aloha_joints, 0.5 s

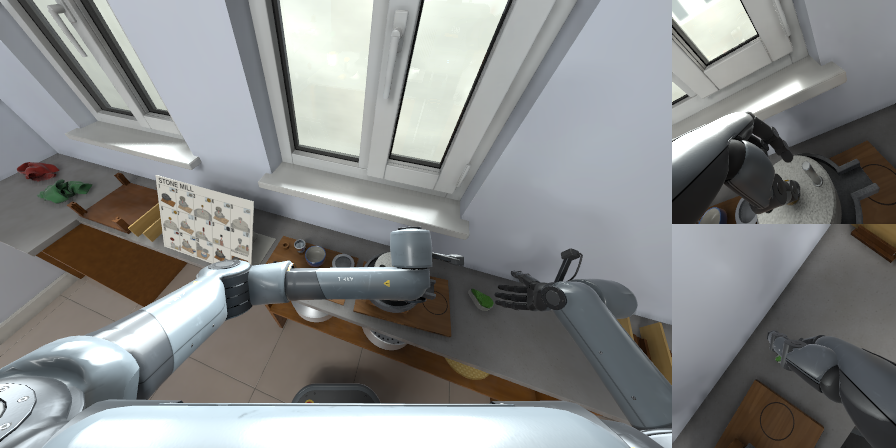R joints -32 46 13 117 54 -64 110, 406 -455 180, 50 64 -58, 1 -68 -73, 9, tips 71 87 86, 30 109 119, 6 116 126, -18 110 120. L joints 49 8 -75 97 14 -81 86, 454 -206 244, -5 -17 -98, -98 18 3, 12, tips 17 -26 123, 25 -66 125, 6 -44 74, -13 -40 66. Torso joints 773. Base. Head 0 50. Camera 127 0 783, 64 0 -77, 0 -100 0
[0.854, 0.135, -1.301, 1.688, 0.247, -1.420, 1.506, 0.13, 0.017, -0.026, 0.123, 0.025, -0.066, 0.125, 0.006, -0.044, 0.074, -0.013, -0.040, 0.066, -0.554, 0.803, 0.233, 2.047, 0.949, -1.109, 1.923, 0.09, 0.071, 0.087, 0.086, 0.030, 0.109, 0.119, 0.006, 0.116, 0.126, -0.018, 0.110, 0.120, 0.773, 0.000, 0.000, 0.000, 0.002, 0.873]

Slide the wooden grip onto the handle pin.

[0.846, 0.155, -1.285, 1.723, 0.247, -1.442, 1.505, 0.14, 0.017, -0.024, 0.123, 0.025, -0.068, 0.124, 0.006, -0.044, 0.074, -0.013, -0.040, 0.067, -0.555, 0.803, 0.233, 2.047, 0.947, -1.109, 1.924, 0.10, 0.071, 0.087, 0.086, 0.029, 0.109, 0.119, 0.006, 0.116, 0.126, -0.018, 0.110, 0.120, 0.773, 0.000, 0.000, 0.000, 0.005, 0.872]
